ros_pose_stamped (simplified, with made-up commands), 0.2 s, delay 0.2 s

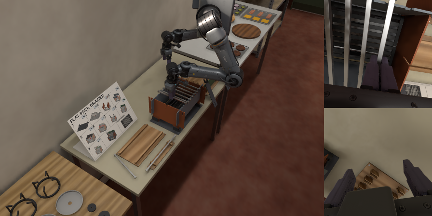R 275 -160 177, 0 0 -100, 34 -94 0, 94. L 222 255 202, 0 1 -100, 50 87 1, 7. Base. Camera 195 1592 1389, 5 -72 -69, -100 -6 0
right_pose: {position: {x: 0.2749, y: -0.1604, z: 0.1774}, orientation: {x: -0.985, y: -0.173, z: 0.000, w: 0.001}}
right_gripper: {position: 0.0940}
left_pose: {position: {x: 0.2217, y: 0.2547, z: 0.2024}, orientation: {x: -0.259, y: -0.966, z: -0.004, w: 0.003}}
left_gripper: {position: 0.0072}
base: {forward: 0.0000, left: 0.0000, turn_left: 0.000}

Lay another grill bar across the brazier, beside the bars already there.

right_pose: {position: {x: 0.2750, y: -0.1605, z: 0.1775}, orientation: {x: -0.985, y: -0.173, z: 0.000, w: 0.001}}
left_pose: {position: {x: 0.2218, y: 0.2543, z: 0.1860}, orientation: {x: -0.259, y: -0.966, z: -0.003, w: 0.002}}
left_gripper: {position: 0.0002}
base: {forward: 0.0000, left: -0.0001, turn_left: 0.000}
